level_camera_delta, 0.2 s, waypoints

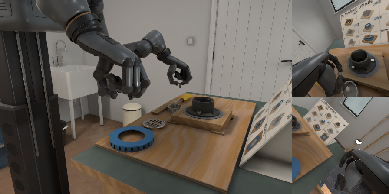R -49 115 389, 1 100 0, 96 -1 -27, 9, tips 17 29 107, 25 64 109, 6 44 75, -13 40 67. L 146 186 843, 5 98 -17, -98 2 -17, 2, tips 17 -32 107, 25 -57 109, 6 -44 68, -13 -41 61. Base. Camera 319, 0 27 96, 100 0 0

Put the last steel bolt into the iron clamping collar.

R500500500500501500501t500500500i500501500m500500500r500500500 L573500449502591505498t500496499i500504499m500500499r500500499 B500500500
